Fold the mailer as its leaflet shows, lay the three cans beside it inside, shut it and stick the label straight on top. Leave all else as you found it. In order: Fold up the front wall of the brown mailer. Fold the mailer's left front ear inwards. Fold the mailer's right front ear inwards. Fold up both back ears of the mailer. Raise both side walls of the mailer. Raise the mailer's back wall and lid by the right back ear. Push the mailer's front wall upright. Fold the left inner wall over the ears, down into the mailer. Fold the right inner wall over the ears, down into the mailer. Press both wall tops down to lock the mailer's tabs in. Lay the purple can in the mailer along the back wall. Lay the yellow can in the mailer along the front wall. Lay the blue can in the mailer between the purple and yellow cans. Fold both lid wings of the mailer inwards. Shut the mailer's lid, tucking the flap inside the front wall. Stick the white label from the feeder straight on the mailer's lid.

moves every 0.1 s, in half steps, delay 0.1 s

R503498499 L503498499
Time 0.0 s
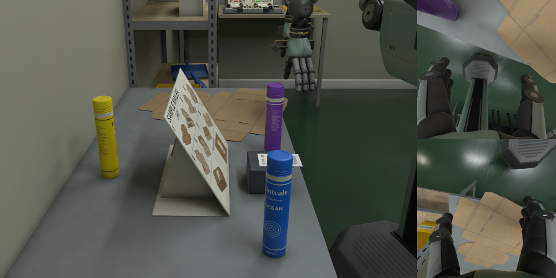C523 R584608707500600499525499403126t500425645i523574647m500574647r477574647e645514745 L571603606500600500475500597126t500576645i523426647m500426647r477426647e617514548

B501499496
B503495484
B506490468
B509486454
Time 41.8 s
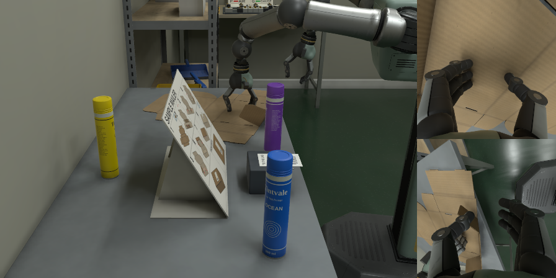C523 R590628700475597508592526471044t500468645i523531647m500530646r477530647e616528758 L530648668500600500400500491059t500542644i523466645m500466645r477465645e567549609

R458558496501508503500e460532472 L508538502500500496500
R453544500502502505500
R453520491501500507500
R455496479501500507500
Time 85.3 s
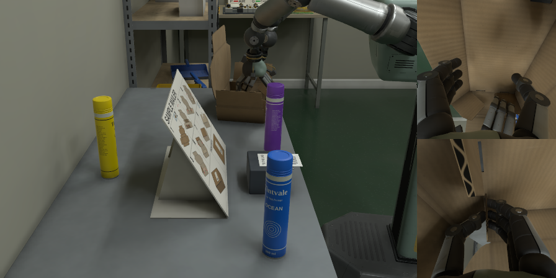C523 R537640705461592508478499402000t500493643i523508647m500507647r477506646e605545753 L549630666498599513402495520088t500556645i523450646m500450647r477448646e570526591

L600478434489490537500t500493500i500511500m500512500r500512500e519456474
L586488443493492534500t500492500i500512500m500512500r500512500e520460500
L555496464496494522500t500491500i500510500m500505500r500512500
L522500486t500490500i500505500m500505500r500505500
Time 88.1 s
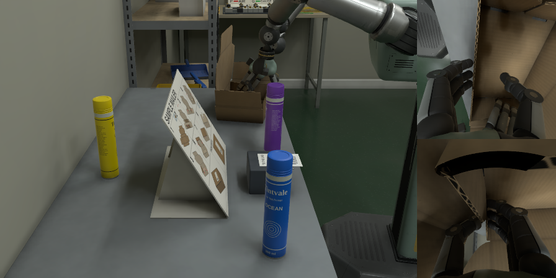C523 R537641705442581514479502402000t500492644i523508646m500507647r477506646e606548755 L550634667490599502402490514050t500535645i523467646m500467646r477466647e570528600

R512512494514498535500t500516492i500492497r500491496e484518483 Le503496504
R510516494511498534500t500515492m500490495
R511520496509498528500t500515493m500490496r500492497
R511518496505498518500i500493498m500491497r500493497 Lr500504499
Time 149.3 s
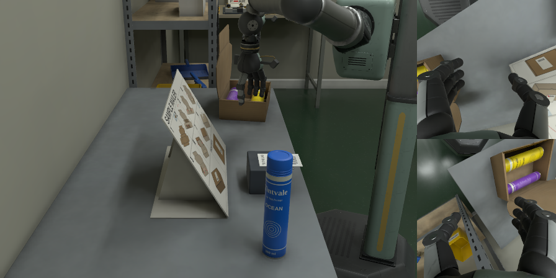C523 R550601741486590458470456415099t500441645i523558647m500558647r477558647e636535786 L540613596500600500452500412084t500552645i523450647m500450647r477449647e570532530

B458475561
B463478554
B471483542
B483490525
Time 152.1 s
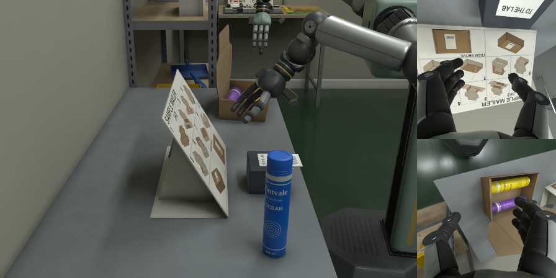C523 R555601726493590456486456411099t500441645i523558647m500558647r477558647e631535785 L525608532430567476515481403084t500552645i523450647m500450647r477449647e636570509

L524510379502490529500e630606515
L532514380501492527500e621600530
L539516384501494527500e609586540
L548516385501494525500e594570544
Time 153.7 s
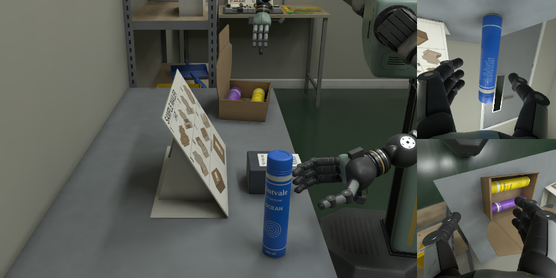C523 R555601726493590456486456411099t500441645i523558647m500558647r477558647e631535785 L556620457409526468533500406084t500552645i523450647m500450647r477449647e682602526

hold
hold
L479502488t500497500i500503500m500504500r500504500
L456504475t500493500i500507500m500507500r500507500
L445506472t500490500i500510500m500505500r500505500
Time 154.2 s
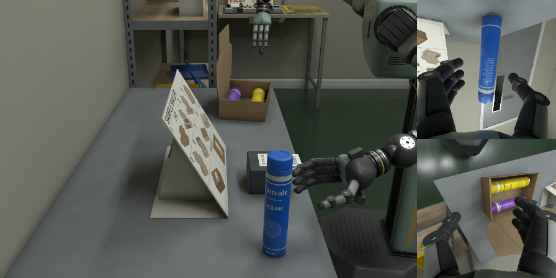C523 R555601726493590456486456411099t500441645i523558647m500558647r477558647e631535785 L552620455409526468533500406082t500551645i523451647m500451647r477451646e677602524

L445508476t500497500i500505500m500505500r500505500
L448506480i500505500m500505500r500505500e442500482
L452504484t500501500r500505500
L473500492t500498500i500502500
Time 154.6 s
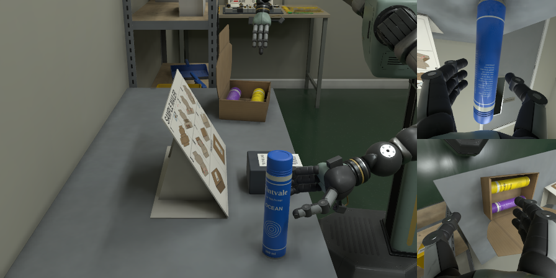C523 R555601726493590456486456411099t500441645i523558647m500558647r477558647e631535785 L540623450409526468533500406071t500546645i523458647m500458647r477457646e665601519

L492498498t500496500
Lt500497500i500502500m500502500
Lt500492500i500505500m500505500r500505500
Lt500498500i500501500m500501500r500501500
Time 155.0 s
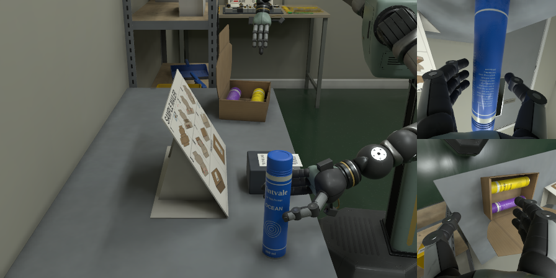C523 R555601726493590456486456411099t500441645i523558647m500558647r477558647e631535785 L537623449409526468533500406066t500543645i523460647m500460647r477460647e664600519

Li500499500
Lm500498500r500498500
L503496504
hold
hold
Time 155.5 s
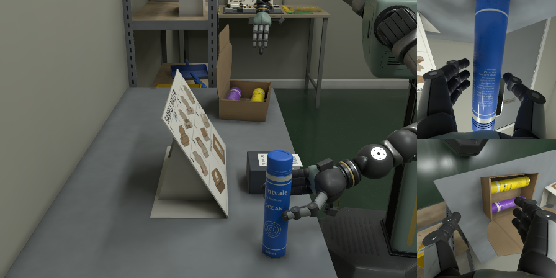C523 R555601726493590456486456411099t500441645i523558647m500558647r477558647e631535785 L537623449409526468533500406063t500541645i523461647m500460647r477460647e664600519

hold
Lt500496500i500504500m500504500r500504500
Lt500495500i500505500m500505500r500505500
Li500505500m500505500r500505500
Lt500495500i500505500m500505500r500505500
Lt500495500i500505500m500505500r500505500
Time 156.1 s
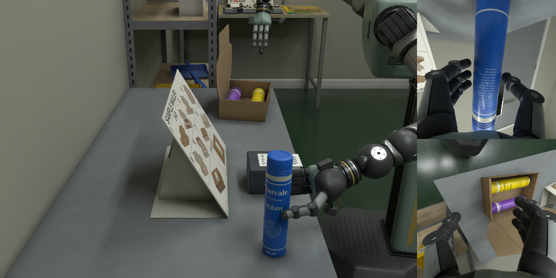C523 R555601726493590456486456411099t500441645i523558647m500558647r477558647e631535785 L538623449409526468533500406055t500537645i523465647m500465647r477465647e664600519

Lt500495500i500505500m500505500r500505500
Lt500499500i500505500m500505500r500505500
Li500501500m500501500r500505500
Lt500498500r500501500
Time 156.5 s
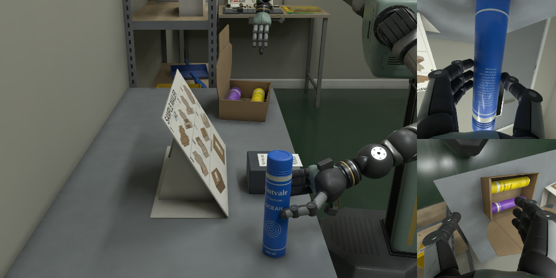C523 R555601726493590456486456411099t500441645i523558647m500558647r477558647e631535785 L537623449409526468533500406049t500535645i523469647m500469647r477470647e664600519

Lt500485497i500506499m500506499r500505499
Lt500473492i500513497m500513497r500511497
Lt500465487i500518495m500518495r500517495
L493488514500504500500t500467487i500518495
L477472534502510501500t500467487i500519495m500519495r500518495
R497498516 L463454555503516499500
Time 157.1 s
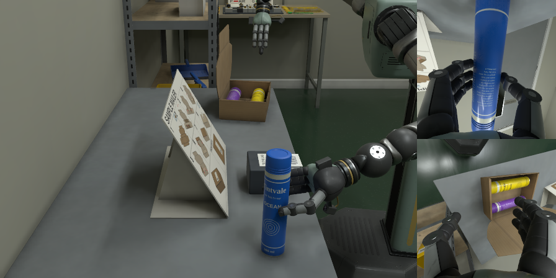C523 R555601726493590456486456411099t500441645i523558647m500558647r477558647e631535785 L535621452408526472530501404045t500532644i523470647m500469646r477470646e663599518

R485498541 L454444573502522496500
R484500543 L450442587503526495500e477472483
R493500525 L448440601501528494500e473472483
L451442608501528494500e473468483
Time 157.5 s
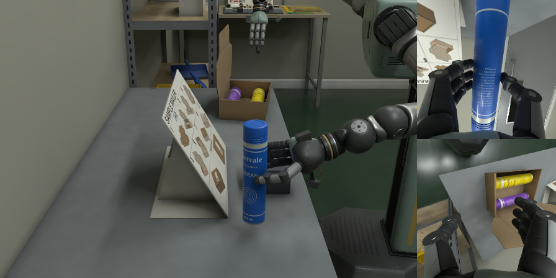C523 R552602733493590456486456412099t500441645i523558647m500558647r477558647e630535784 L524609471405530489512501401045t500532644i523470647m500470646r477470646e659594515

L457446610500530491500e470464484
L463452615498532490500e466464484
L469454622496532489500e463462485
L475458623497532488500e462462487
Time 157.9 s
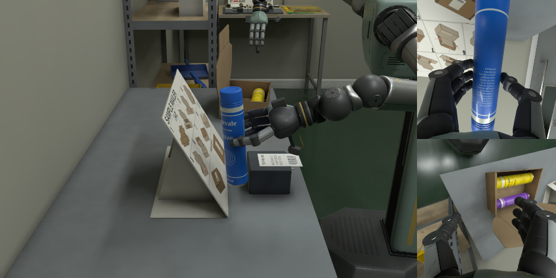C523 R552601732493590456486456411099t500441645i523558647m500558647r477558647e631535784 L515600496408537510489500401045t500532644i523470647m500470646r477470646e653586512

L481462619495532487500e459460487
L489468621493534486500e459458489
L494470630492536485500e453456491
L503472634490536484500
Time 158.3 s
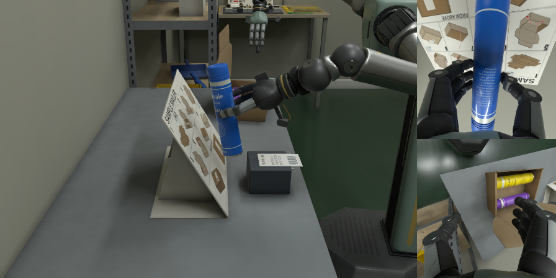C523 R552601732493590457486456411099t500441645i523558647m500558647r477558647e631535784 L512593524417548530465498406045t500532644i523470647m500469646r477470646e644578509

L509476630488536483500
L518480630487538481500
L525486625483538479500
L532490624481538480500
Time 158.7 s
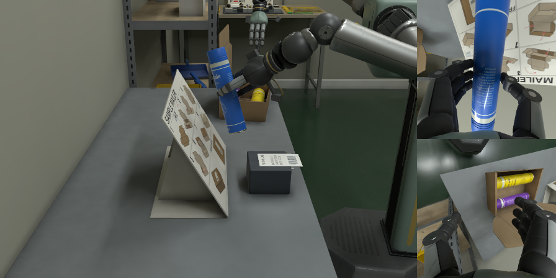C523 R552601733493590457486456411099t500441645i523558647m500558647r477558647e631535784 L515590552436562545440495420045t500532644i523470647m500469646r477470646e633566509

L538492617481538480500
L544494614477538478500
L550494614474540476500e422424529
L556496611470542475500e416412542
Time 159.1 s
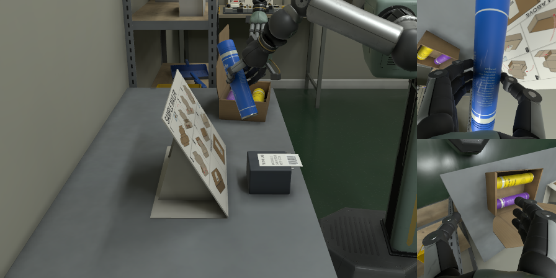C523 R552601733493590457486456411099t500441645i523558647m500558647r477558647e631535784 L525590578461579547419495442045t500532644i523470647m500469646r477470646e618552513

L563496610466546473500e409398561
L559498614464546472500e406388582
L550494619465546477500e409376608
L537494624468544483500e414386625
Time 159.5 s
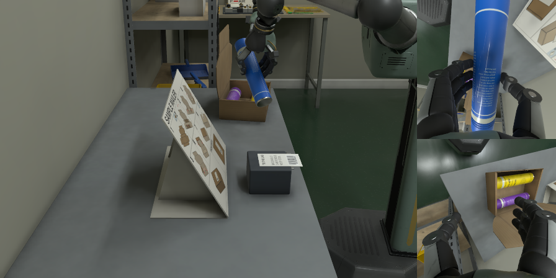C523 R552601733493590457486456411099t500441645i523558647m500558647r477558647e631535784 L538590602492595532404501473045t500532644i523470647m500470646r477470646e599528530

L525498629471542486500e415410643
L517510632473538487500e422422665
L511522631472534489500e436438678
L505534626472528493500e445464682
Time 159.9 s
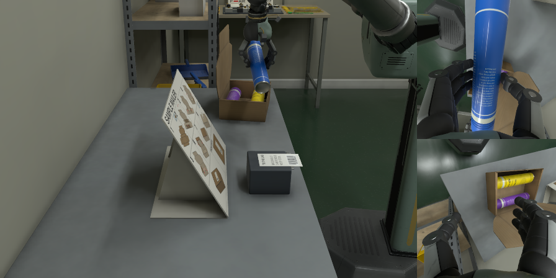C523 R552601733493590456486456411099t500441645i523558647m500558647r477558647e631535784 L542593630508599510400508501045t500532644i523470647m500470646r477470646e583511564

L500546622473522496500e453492684
L496554615475518501500e466512681
L492564611475514506500e479528680
L489568603477510511500
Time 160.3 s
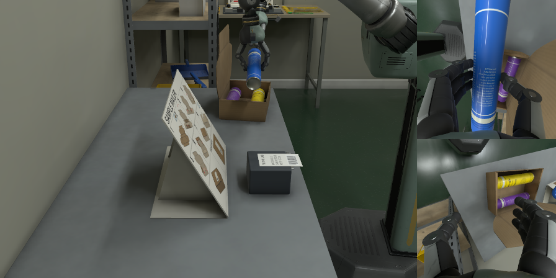C523 R552601733493590456486456411099t500441645i523558647m500558647r477558647e631535785 L540605655508599488401510513045t500532644i523470647m500470646r477470646e576512603

L489572603480510515500
R502498496 L491566593483508516500
L493550572490506517500
L496530542496504514500
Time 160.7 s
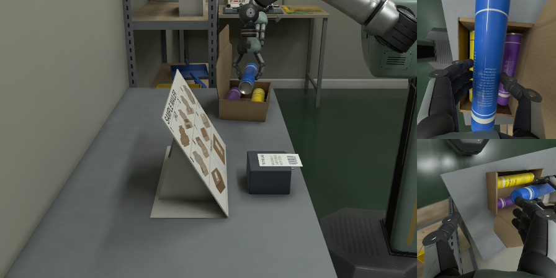C523 R552602733493590456486456412099t500441645i523558647m500558647r477558647e631535784 L538619676497597475402502518045t500532644i523470647m500470646r477470646e579523633

L498510513
hold
L502496496
hold
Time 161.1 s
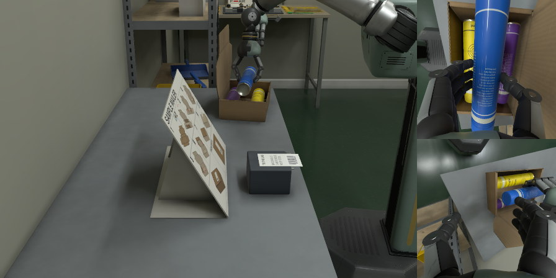C523 R552601733493590456486456411099t500441645i523558647m500558647r477558647e631535784 L537621678494597475402499519045t500532644i523470647m500470646r477470646e579525635

L502510501
L500532500
L498548499
L499552497
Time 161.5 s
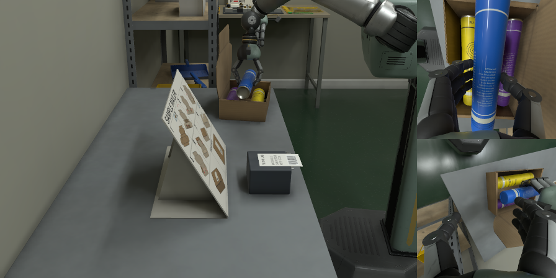C523 R552602733493590456486456412099t500441645i523558647m500558647r477558647e631535784 L537627678495597475402499519045t500532644i523470647m500470646r477470646e578529636

L502548496
L504538497
L504522497
L504510497
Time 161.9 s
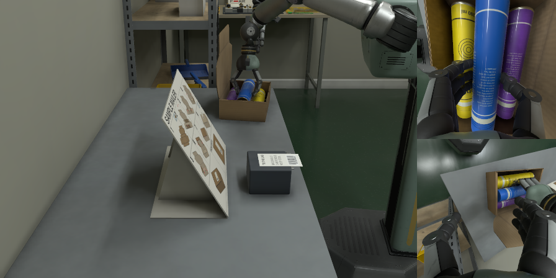C523 R552601733493590456486456411099t500441645i523558647m500558647r477558647e631535784 L537635678494597475402499518045t500532644i523470647m500470646r477471646e576534637

hold
hold
hold
R494488490505476509500t500504500i500497500m500497500r500497500 Lt500483496i500510498m500510498r500509499
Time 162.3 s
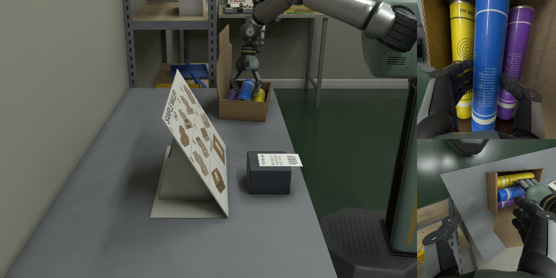C523 R552602733493590456486456411099t500441645i523558647m500558647r477558647e631535784 L536635678495597475402500518045t500532644i523470647m500470646r477471646e576534637

R486476482512452517500t500508500i500493500m500493500r500494500 Lt500499500i500501500m500501500r500501500
R483472479515444520500t500511500i500490500m500490500r500490500 L506504496t500501500i500499500m500499500r500499500
R483474479515444520500t500510500i500489500m500489500r500489500
R484474482513444519500i500489500m500489500r500488500e472460460 L507500499t500499500i500498500m500498500r500497501
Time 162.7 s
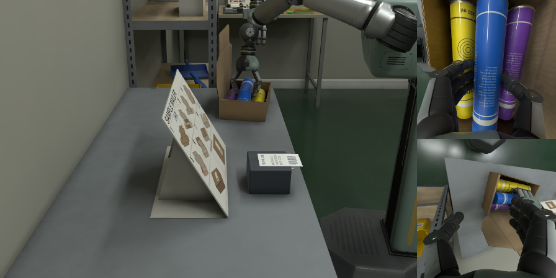C523 R549597730496593463526465410081t500450645i523549647m500549647r477549647e624528778 L536636678495597475402500518049t500536645i523470647m500469646r477472645e576534637

R484472482513444519500t500505500i500488500m500488500r500488500e477458460 L507498499i500498500m500498500r500496501
R484474482512444521500t500505500i500495500m500495500r500495500e479462461 L505488498t500502499i500495500m500495500r500493501
R484474482514444522500t500506500i500495500m500495500r500495500e481466465 L505476498m500496500r500492501
R485472480515444520500t500508500i500496500m500497500r500497500 L504454497i500496500m500496500
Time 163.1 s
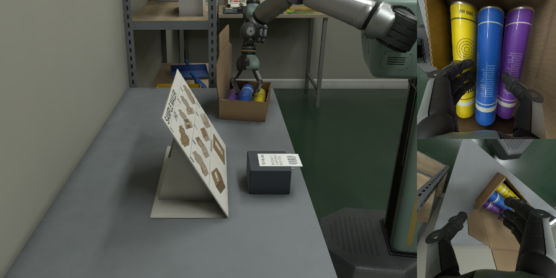C523 R545592726496595471566481428067t500455645i523540647m500540647r477540647e621519770 L537633678495597475402499519054t500537644i523466647m500466646r477467646e576532637

R485474480513446519500t500500499i500497500 L502438492t500501500
R483476481513444519500t500512498i500491499m500491499r500491499 L492436470507500499500
R478476481515444520500t500502500i500499500m500499500r500499500 L485436447516500499500
R458476480513450519500t500504500i500498500m500498500r500498500 L478430421523500498500e482440374
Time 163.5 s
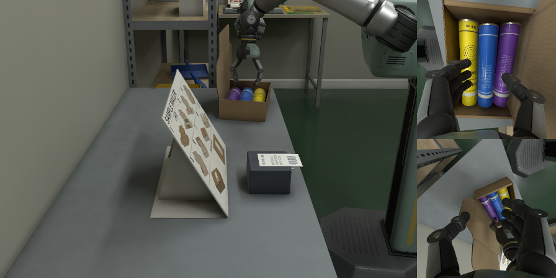C523 R540587723493597478592498460053t500463644i523534646m500533646r477534646e618513763 L535620673495598480402498519057t500538644i523464647m500464646r477464646e575523626

R439480484510456516500t500499500i500503500m500503500r500503500 L473418408527500499500
R430488494506474510500i500502500m500502500 L472414405529500498500
R434498500 L474416410528500498500
R457502502 L473414408528500498500
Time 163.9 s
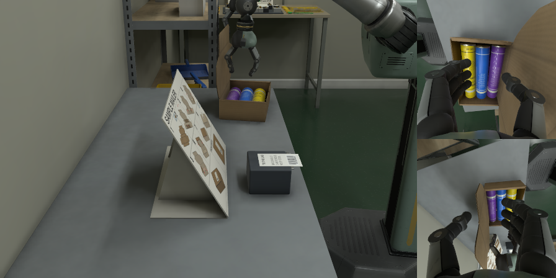C523 R526584722490598481598506480056t500462644i523536646m500536646r477536646e609511751 L529603654495600501402495518057t500538644i523464647m500464646r477464646e576511593

R487500500499500502500 L471414411528500498500
L456422424525500499500
L438434444521500499500
L427466481512500499500
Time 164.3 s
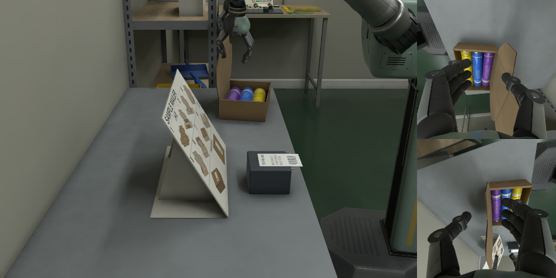C523 R524584721489598481598507480057t500462644i523536646m500536646r477536646e608512750 L519586638497598520402493518057t500538644i523464647m500464646r477464646e580509574

L426490511
L454500518
L487500509
hold
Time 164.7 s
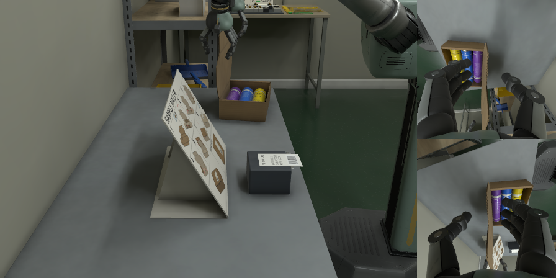C523 R523585722490598481598506480057t500462644i523536646m500536646r477536646e608512749 L508585640497598522402493517057t500538644i523464647m500464646r477464646e577511582

hold
hold
hold
L500502500
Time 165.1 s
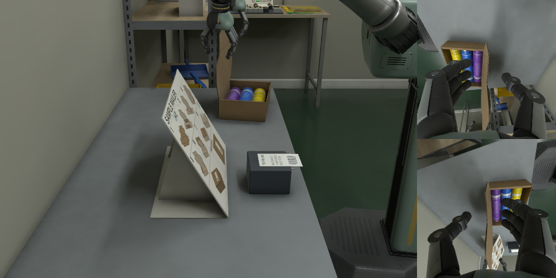C523 R524584722489598481598507480057t500462644i523536646m500536646r477536646e608512750 L509585639497598522402493517057t500538644i523464647m500464646r477464646e577511582

R502502501 L501502498
hold
R503498499
hold
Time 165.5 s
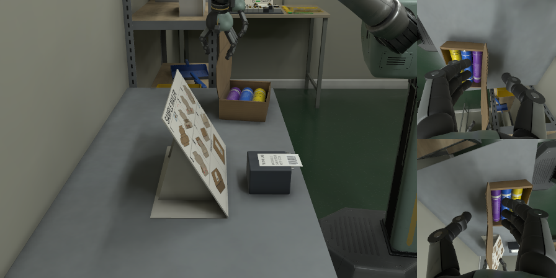C523 R524585722489598481598507480057t500462644i523536646m500536646r477536646e608512750 L508585639497598522402493517057t500538644i523464647m500464646r477464646e577511582

L503498499
R503508499t500503500i500497500m500497500r500497500 L503508499t500497500i500503500m500503500r500503500
R503526499t500507500i500493500m500493500r500493500 L501526498t500493500i500507500m500507500r500507500
R503540499t500510500i500490500m500490500r500490500 L499540497t500490500i500510500m500510500r500510500
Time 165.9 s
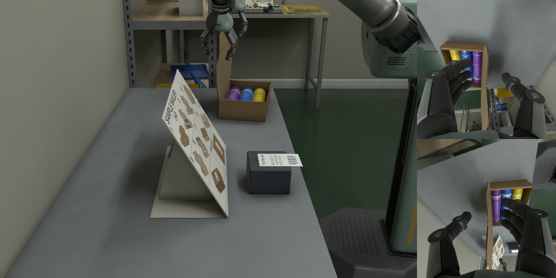C523 R524587722489598481598507480053t500464644i523534646m500534647r477534646e608513751 L508588639497598521402493517053t500536644i523466647m500466646r477466646e576513581

R501544498t500511500i500488500m500488500r500488500 L499544497t500489500i500512500m500512500r500511500
R501544498500504500500t500511500i500488500m500488500r500488500e490518506 L502544496500496500500t500489500i500512500m500512500r500511500
R505542498500510500500t500511500i500488500m500488500r500488500 L504542495500490500500t500489500i500512500m500512500r500511500e484532488
R513532495501526498500t500511500i500488500m500488500r500488500 L512532497500476500500t500489500i500512500m500512500r500511500
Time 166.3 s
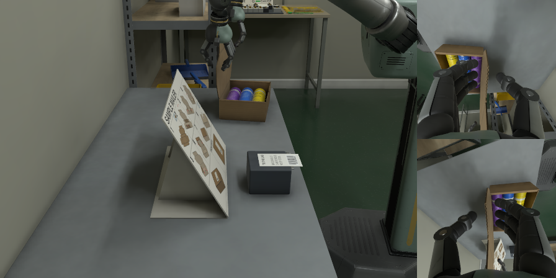C523 R524597722489598481597506477027t500475645i523520647m500520647r477521647e607517753 L508598638496598521401493514027t500524645i523480647m500479647r477479646e573518578

R522518491499548497500t500511500i500493500m500493500r500490500 L522518499499454497500t500489500i500505500m500505500r500510500
R528506487497560496500t500509500i500495500m500495500r500495500 L530506501500440496500t500496500i500505500m500505500r500504500
R529500485496564494500t500504500i500496500m500496500r500496500 L533500505503436495500t500496500i500503500m500503500r500504500
R528500482494566495500i500499500m500499500r500499500 L532500506505434494500i500502500m500501500r500501500e502506481
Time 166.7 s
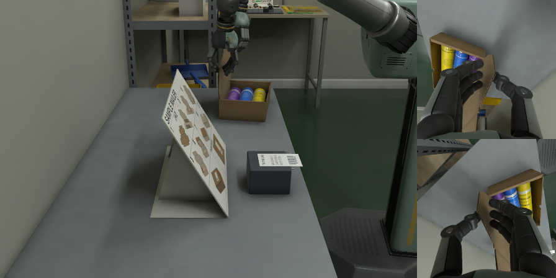C523 R528600720485598484583504445011t500484645i523513647m500513647r477513647e609520758 L512600639491598519402495480013t500517645i523486647m500486647r477487646e573521574

R525502479491568496500t500507497i500497498m500497498r500495498 L532502506509432491500t500491496i500504498m500504498r500504498e501504483
R525502479486564496500t500515493i500494497m500494497r500490496 L531502510511434490500t500484493i500507497m500507497r500507497
R523502475483562499500t500519491i500492496m500492496r500488495 L532502513515436492500t500482492i500508497m500507497r500508497
R522502473478564501500 L533502515520436494500m500506498r500509497
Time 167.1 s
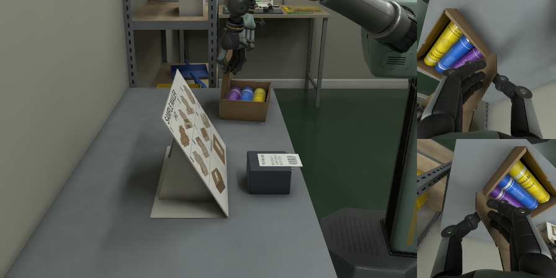C523 R533601715480597484541494409001t500489643i523507644m500507644r477511646e612524765 L519601641487597522428506430001t500511643i523493644m500492644r477488646e574524566

R522502473473562505500t500513494i500496499r500489496e524526538 L532502517527440495500t500489495m500503499r500509497
R524504474472560509500t500511495m500495498r500489496 L530504516530440497500t500491496i500502499m500505498r500510496
R522506473470558512500t500510496m500494498 L528506515533442500500t500493498m500505499r500509497
R518506475465556517500t500509496i500498499r500491496 L525506516538446505500t500495498i500501500m500504499r500508497
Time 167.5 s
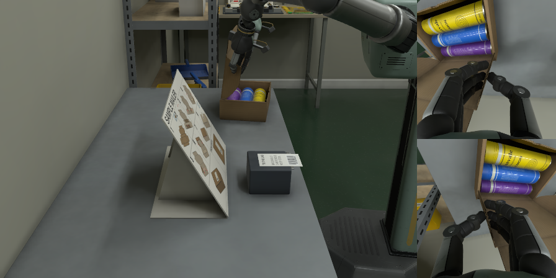C523 R537602709465591477499475403000t500491642i523505644m500507644r477509646e618531775 L525602645476591534465524410000t500509642i523495644m500493644r477489646e576532554

R516508476463552522500t500508497i500497499r500492497 L525508518543448507500t500496499i500500501
R518514480467540527500t500507497m500495498 L524512514542460513500t500497500i500499501m500503499r500507498
R526522483472524536500t500506498i500498499r500493497 L530520507539476521500t500500501i500498501m500502500r500504499
R530528488481508540500t500505499 L532526497533492529500i500499500m500502499r500502499
